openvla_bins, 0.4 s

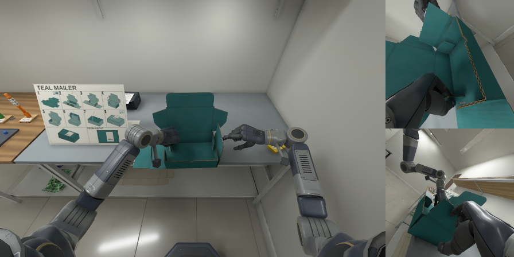R 163 65 626, -64 37 68, -74 -53 -41, 47, tips 15 5 125, 15 89 126, 6 44 74, -10 40 66, -21 39 59. L -107 76 699, -18 34 92, -91 29 -28, 0, tips 15 -39 124, 17 -50 125, 6 -45 63, -10 -43 56, -22 -41 51. Base. Camera 1395, 0 -71 -71

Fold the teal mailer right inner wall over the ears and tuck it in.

93 126 135 128 125 114 110 128 130 128 128 125 128 128 128 128 128 128 128 128 128 128 128 129 129 128 128 128 0 128 128 128 128 128 128 128 128 128 128 128 128 128 128 128 128 128 128
